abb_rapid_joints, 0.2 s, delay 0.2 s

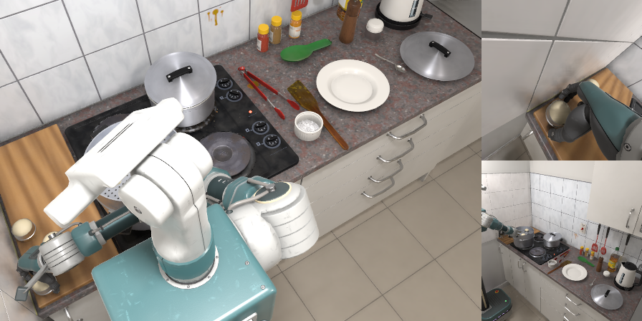R joints 52 -2 -93 88 20 -65 73, 397 283 36, -8 15 -99, 86 51 0, 67, tips 15 5 125, 24 87 125, 6 87 125, -10 40 66, -22 39 60. Torso joints 884. Base. Camera -178 56 1084, 49 -30 -82, -52 -85 -1
MoveAbsJ [51.7,-2.3,-92.8,88.4,20.4,-64.7,72.6], vmax, fine, tool0;
g_MoveTo 66.8;
Set_thumb [15.3,5.4,124.6];
Set_index [23.9,87.1,125.5];
Set_middle [6.3,87.3,125.4];
Set_ring [-10.0,39.9,65.7];
Set_little [-21.6,39.0,59.6];
Set_torso [884.1];
Set_base [0.0,0.0,0.0];

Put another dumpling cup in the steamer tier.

MoveAbsJ [51.7,-2.4,-92.8,88.3,20.2,-64.6,72.7], vmax, fine, tool0;
g_MoveTo 63.7;
Set_thumb [15.3,7.4,124.6];
Set_index [23.9,85.1,125.5];
Set_middle [6.3,84.3,125.4];
Set_ring [-10.0,39.9,65.9];
Set_little [-21.0,39.1,59.2];
